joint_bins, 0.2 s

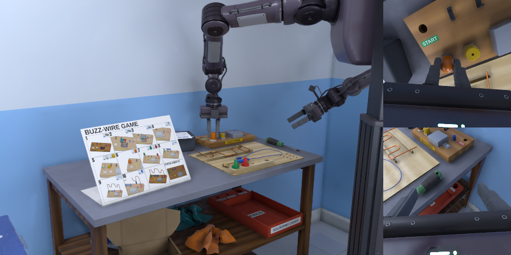R joints 64 11 -113 71 -6 14 60, 447 186 88, 1 84 -54, 100 -1 0, 110. L joints 51 81 -88 83 -53 -1 100, 353 528 53, 0 0 -100, 15 -99 0, 22. Torso joints 740. Base. Camera -1231 496 459, 97 8 -23, 8 -100 0

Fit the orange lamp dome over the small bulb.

128 128 128 127 128 128 128 255 126 125 127 124 131 129 127 37 128 128 128 128
